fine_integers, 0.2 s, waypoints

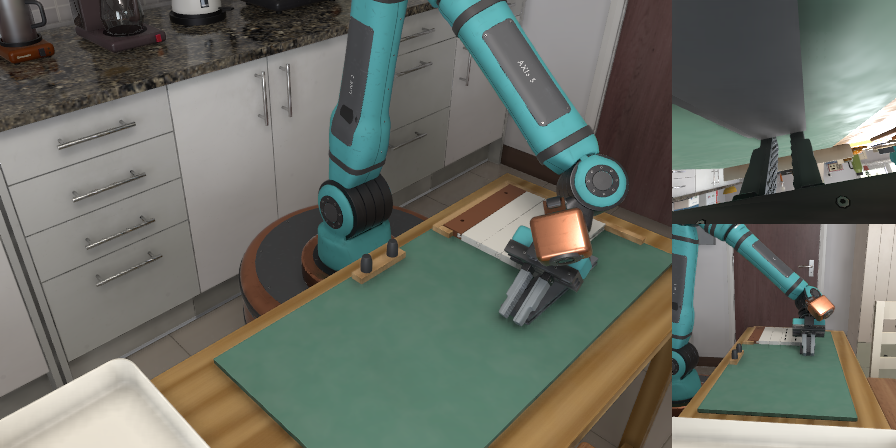R 575 258 769, 57 -51 -64, 67 75 0, 14. Camera 1279 53 1377, -83 -7 -55, -7 100 -1
57541,25792,76943,8208,21447,-3806,1361

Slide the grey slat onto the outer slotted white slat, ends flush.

53622,29384,76916,8226,21487,-3819,1361
